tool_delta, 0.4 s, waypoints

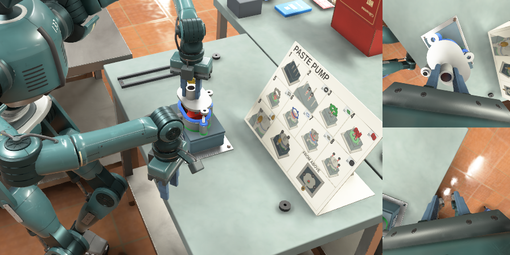R -52 901 767, 0 100 0, -45 0 -89, 37. L 1 875 1105, 0 100 -1, 95 0 -31, 29. Base. Camera 1044, 0 68 74, 100 0 0

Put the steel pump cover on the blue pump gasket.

R500500500 L500499509499501504471 B500500500
